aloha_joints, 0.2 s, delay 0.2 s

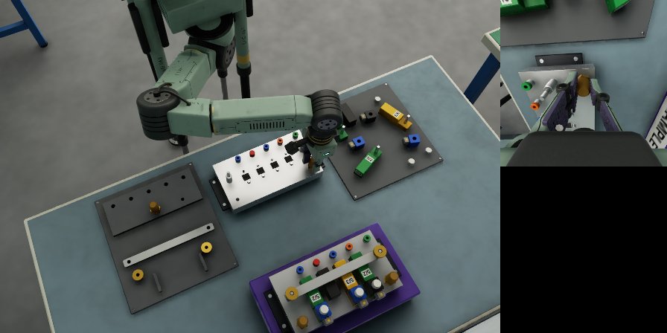R joints 46 113 -78 111 -64 92 162, 641 110 65, 0 0 -100, 100 -6 0, 20. Torso joints 574. Base. Camera 1079 -246 1149, -41 17 -90, 41 91 -2
[0.801, 1.979, -1.367, 1.944, -1.116, 1.601, 2.821, 0.17, 0.574, 0.000, 0.000, 0.000]

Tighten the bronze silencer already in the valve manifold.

[0.804, 1.986, -1.370, 1.945, -1.111, 1.594, 2.867, 0.26, 0.574, 0.000, 0.000, 0.000]
